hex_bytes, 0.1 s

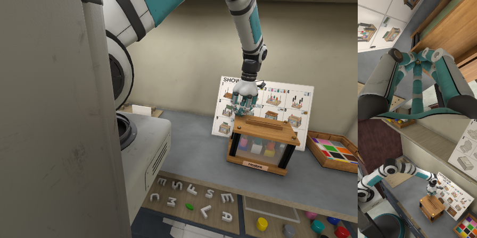R 298 307 691, 0 100 0, -49 0 -87, 12, tips 0 -13 146, 14 -5 146, 9 11 147, -8 11 147, -12 -4 146. Base. Camera 486, 3 46 89, 100 -6 0

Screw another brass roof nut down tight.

7FB7FF7FF7FD7FE5EBEBF8007F17FD80E7FA7FD800800800800800800800800800800800800
